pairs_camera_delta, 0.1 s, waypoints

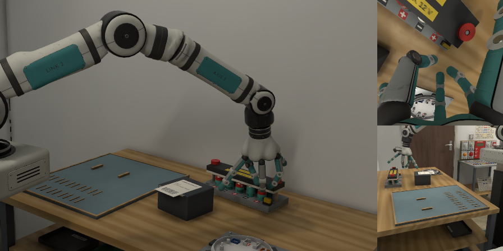R 205 163 1553, 8 92 38, 53 28 -80, 27, tips 0 -21 146, 112 -37 129, 12 18 146, -13 18 146, -112 -36 130. Base. Camera 644, 4 -97 -26

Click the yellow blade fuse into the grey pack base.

position x=+1 y=-12 z=-3 grip=+5 thumb thumb_x=+0 thumb_y=-4 thumb_z=+0 index index_x=+0 index_y=+0 index_z=+0 middle middle_x=+3 middle_y=+3 middle_z=+0 ring ring_x=-2 ring_y=+3 ring_z=+0 little little_x=+0 little_y=+0 little_z=+0 | base forward=+0 left=+1 turn_left=+0.0
